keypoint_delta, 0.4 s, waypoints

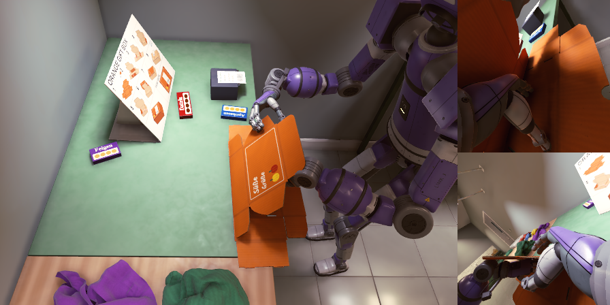R 191 816 813, 32 16 -93, -94 -9 -34, 64, tips 15 7 124, 21 86 126, 4 86 125, -12 88 121. L 174 959 641, -22 96 -15, 63 2 -78, 96, tips 15 14 122, 22 -108 123, 4 -104 126, -13 -107 122. Base. Camera 1773, 5 77 64, 100 -6 0

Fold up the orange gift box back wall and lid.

R476494500495488496502499502t500500500i500500500m500500500r500495501 L500507499500500503507503495t504495501i498504502m502495500 B500500500
